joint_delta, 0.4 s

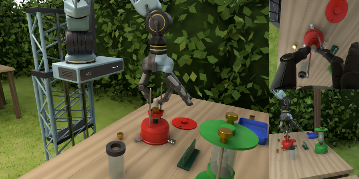R joints 40 26 37 126 -26 36 -2, 563 -73 168, 0 1 -100, 96 29 0, 18, tips 0 -23 176, 30 120 161, 0 19 178, -30 123 158. Torso joints 569. Camera 876 -686 426, -53 79 -31, 83 56 0

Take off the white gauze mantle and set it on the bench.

R552430561481575576404485t500502499i500500499m500496499r500494505
